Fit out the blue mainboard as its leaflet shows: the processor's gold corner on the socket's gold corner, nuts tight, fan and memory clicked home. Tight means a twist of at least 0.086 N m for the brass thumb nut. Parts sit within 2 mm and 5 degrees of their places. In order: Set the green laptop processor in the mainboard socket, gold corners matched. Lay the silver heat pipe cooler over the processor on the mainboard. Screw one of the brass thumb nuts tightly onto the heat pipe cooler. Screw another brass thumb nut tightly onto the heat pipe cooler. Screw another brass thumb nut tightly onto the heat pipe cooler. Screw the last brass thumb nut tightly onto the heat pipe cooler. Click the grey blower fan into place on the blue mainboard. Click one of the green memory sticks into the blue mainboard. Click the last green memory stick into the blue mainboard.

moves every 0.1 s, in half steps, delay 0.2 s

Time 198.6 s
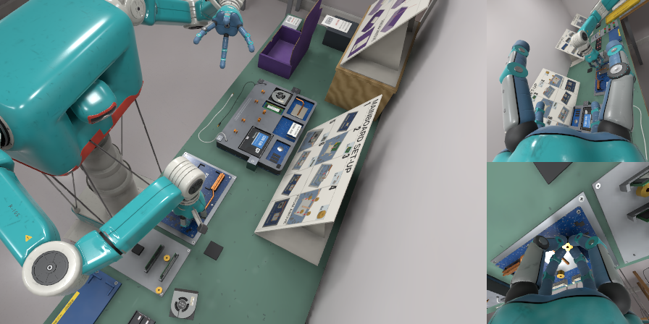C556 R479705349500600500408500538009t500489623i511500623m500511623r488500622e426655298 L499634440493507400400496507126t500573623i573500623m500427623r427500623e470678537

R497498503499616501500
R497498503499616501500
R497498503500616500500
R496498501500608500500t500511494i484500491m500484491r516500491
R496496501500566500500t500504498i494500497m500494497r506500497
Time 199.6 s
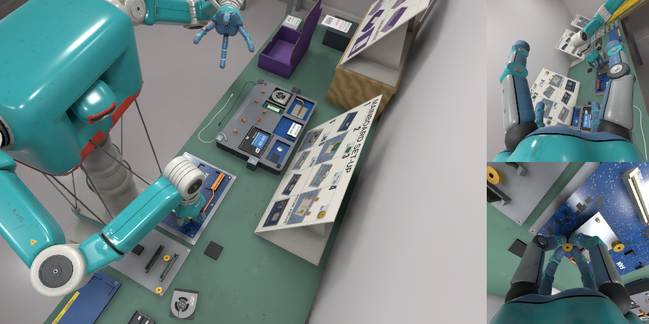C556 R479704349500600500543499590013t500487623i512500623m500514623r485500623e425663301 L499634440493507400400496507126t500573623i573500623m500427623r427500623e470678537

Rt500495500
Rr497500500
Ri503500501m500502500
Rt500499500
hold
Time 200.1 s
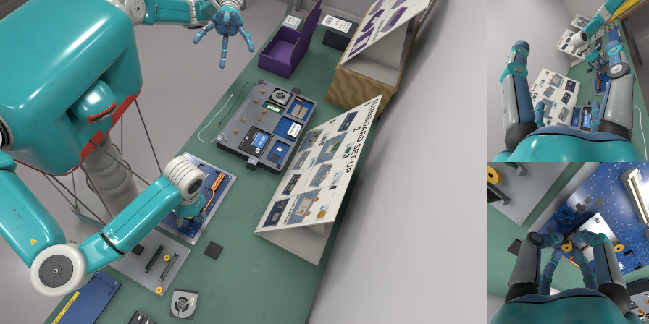C556 R479704349500600500542499591025t500481623i519500623m500519623r480500623e425663301 L499634440493507400400496507126t500573623i573500623m500427623r427500623e470678537

hold
R499494501
R499490501500492500500
R500490500500452500500
R499492499500408500500
R497494500500388500500
R499496501500384500500
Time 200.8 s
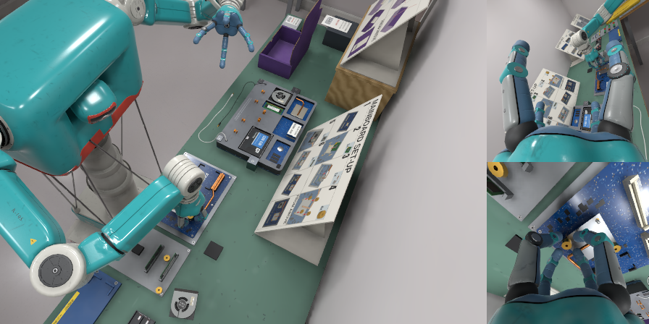C556 R479703349500600500528500596026t500480623i520500623m500520623r480500623e426661300 L499634440493507400400496507126t500573623i573500623m500427623r427500623e470678537

R499498501501384499500
R500496500501384499500
R500496500500384500500
R499498499500384500500
R499498501501384499500
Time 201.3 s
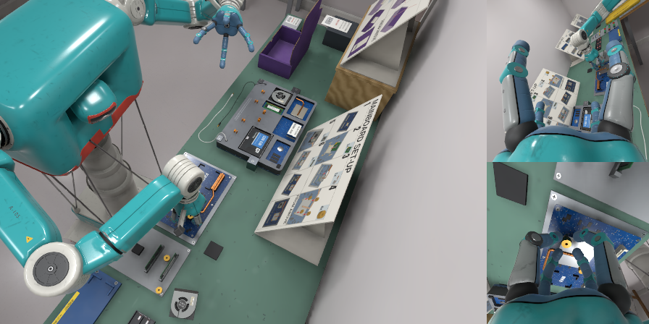C556 R479703349500600501429500570026t500480623i520500623m500520623r480500623e426656299 L499634440493507400400496507126t500573623i573500623m500427623r427500623e470678537

R499498501501384499500
R499496501500384500500
R500496500500384500500
R499496499500384500500
R499496499501384499500
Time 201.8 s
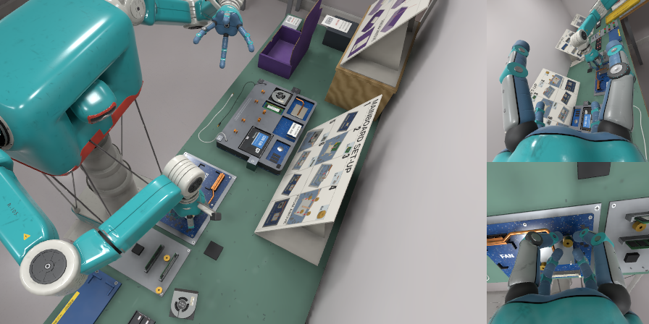C556 R479703349500600501405500469026t500480623i520500623m500520623r480500623e426652298 L499634440493507400400496507126t500573623i573500623m500427623r427500623e470678537

R499498501501384499500
R499498501500384500500
R499496501500384500500
R500496500501384499500
R500498500501384499500
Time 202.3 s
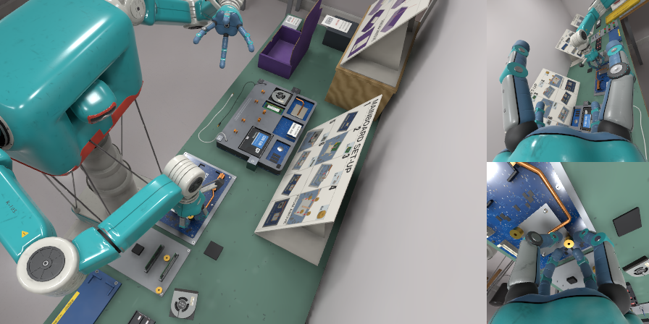C556 R479703349500600501485501401026t500480623i520500623m500520623r480500623e427649298 L499634440493507400400496507126t500573623i573500623m500427623r427500623e470678537

R497498500500384500500
R497498500500384500500
R499496501500384500500
R500496500501384499500
R500500500501384499500
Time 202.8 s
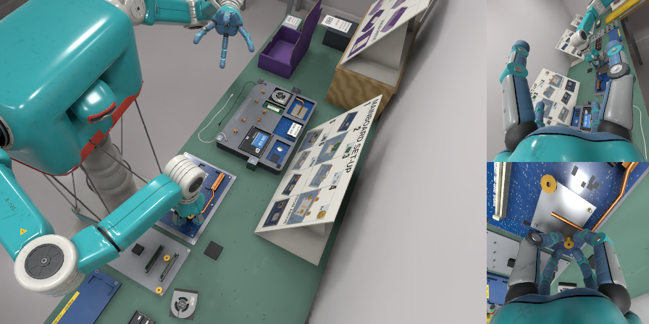C556 R479703349500600501581501441026t500480623i520500623m500520623r480500623e427647297 L499634440493507400400496507126t500573623i573500623m500427623r427500623e470678537

R497504500500384500500
R499506501500392500500t500504500i495500500m500496500r504500500
R500504500500432500500i494500500m500495500r505500500
R500500500500476500500t500505500m500495500r505500500
Rt500505500i494500499m500495500r505500500
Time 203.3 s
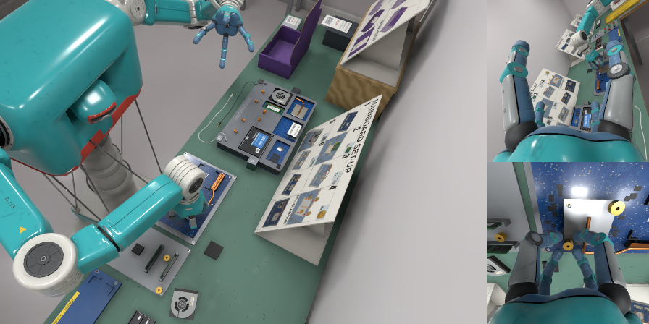C556 R479704349500600501590500543025t500481623i519500624m500519623r480500623e427645297 L499634440493507400400496507126t500573623i573500623m500427623r427500623e470678537

Rt500505500i494500500m500495500r505500500
Rt500505500i494500500m500495500r505500500
Rt500501500i498500499m500498499r502500499
R497498500t500506496i490500494m500490494r510500494
Rt500512492i482500488m500481488r518500488
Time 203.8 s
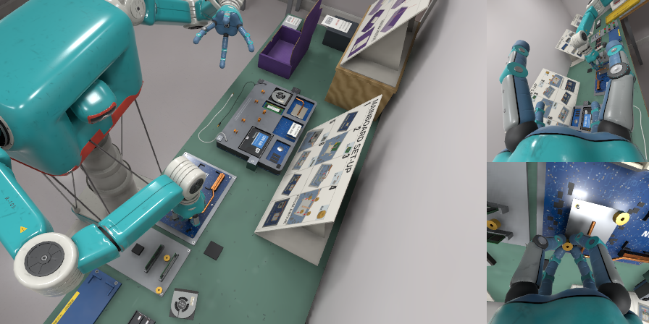C556 R479704349500600501585500552013t500487624i512500624m500514624r486500624e427645297 L499634440493507400400496507126t500573623i573500623m500427623r427500623e470678537

Rt500515490i478500485m500477485r523500485
Rt500514492r521500487
hold
R499496501499508499500
R499496501500548500500
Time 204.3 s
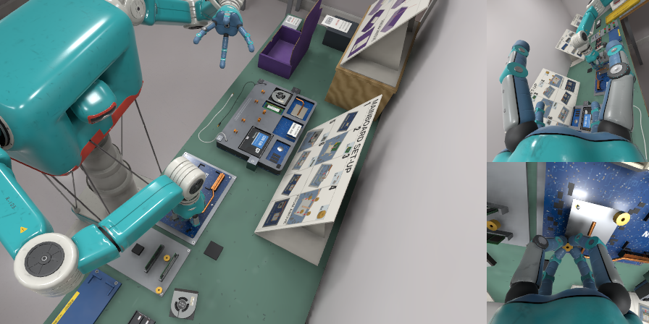C556 R479705349499600501585500552009t500489622i510500622m500512623r488500622e427645297 L499634440493507400400496507126t500573623i573500623m500427623r427500623e470678537

R497496500500592500500
R497496500500612500500
R497496500500614500500
R497496500500616500500
R497496500499616501500
